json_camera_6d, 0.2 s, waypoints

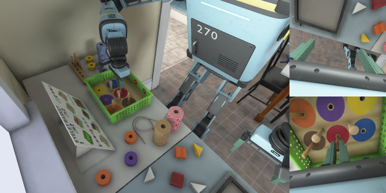R -121 -58 794, -6 67 74, -59 -62 51, 9. L 317 192 471, -6 66 75, -68 -58 46, 110. Base. Camera 1327, 6 -66 -75
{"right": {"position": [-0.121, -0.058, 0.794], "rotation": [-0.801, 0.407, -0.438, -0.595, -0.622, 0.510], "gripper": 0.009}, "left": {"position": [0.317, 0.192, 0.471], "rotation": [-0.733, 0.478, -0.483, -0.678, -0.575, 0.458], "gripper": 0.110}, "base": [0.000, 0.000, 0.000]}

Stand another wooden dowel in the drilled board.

{"right": {"position": [-0.122, -0.058, 0.795], "rotation": [-0.802, 0.407, -0.438, -0.594, -0.621, 0.511], "gripper": 0.022}, "left": {"position": [0.316, 0.192, 0.471], "rotation": [-0.733, 0.479, -0.483, -0.678, -0.575, 0.458], "gripper": 0.110}, "base": [0.000, 0.000, 0.000]}
